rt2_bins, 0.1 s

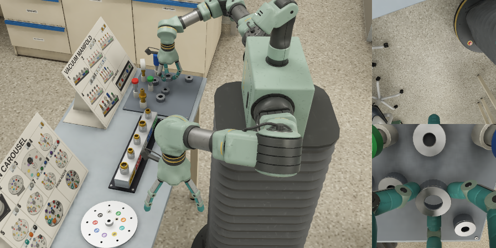R 376 -515 908, 0 0 -100, -69 -73 0, 35, tips 0 -27 146, 22 13 146, -21 12 145. L 326 358 1163, 0 0 -100, 0 -100 0, 142, tips 0 82 147, 71 -41 147, -71 -41 147. Base. Camera 298 1178 2190, 0 -73 -68, -100 -1 1

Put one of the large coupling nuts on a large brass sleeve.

0 130 135 138 128 128 138 219 128 128 128 128 128 128 128 128 128 128 128 128 128 128 128 0 128 128 128 128 128 128 128 128 128 128 128 128
